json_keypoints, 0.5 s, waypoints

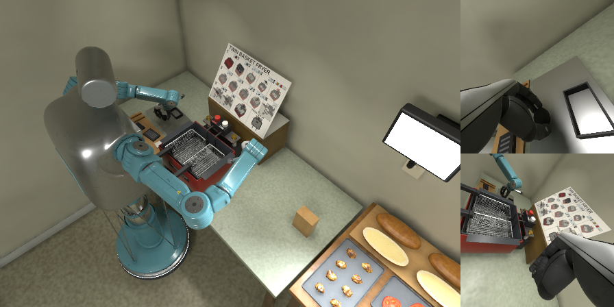R 402 -420 1131, 0 0 -100, 64 76 0, 0, tips 21 44 81, 17 48 124, 6 44 75. L 425 301 843, 0 0 -100, 38 -93 0, 35, tips 15 -21 124, 21 -72 125, 4 -71 125. Base. Camera -144 -946 2139, 41 47 -78, 75 -66 -1
{"right": {"points": [402.4, -419.5, 1251.4, 395.9, -427.4, 1131.4, 408.8, -412.1, 1131.4], "thumb": [20.7, 44.0, 80.7], "index": [17.3, 47.7, 124.5], "middle": [5.9, 43.9, 74.7]}, "left": {"points": [424.8, 301.2, 962.6, 435.1, 275.3, 842.6, 414.4, 326.6, 842.5], "thumb": [14.9, -21.4, 124.2], "index": [21.2, -72.3, 125.3], "middle": [4.0, -71.4, 125.4]}, "base": [0.0, 0.0, 0.000]}

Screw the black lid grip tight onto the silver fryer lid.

{"right": {"points": [402.1, -419.4, 1251.6, 395.7, -427.3, 1131.6, 408.6, -412.0, 1131.6], "thumb": [20.6, 43.9, 80.6], "index": [17.3, 48.5, 124.7], "middle": [6.0, 43.9, 74.6]}, "left": {"points": [424.6, 301.1, 962.7, 442.5, 279.6, 842.8, 406.7, 321.8, 842.6], "thumb": [15.6, -20.9, 124.2], "index": [21.1, -71.8, 125.1], "middle": [4.0, -71.0, 125.3]}, "base": [0.0, 0.3, 0.000]}
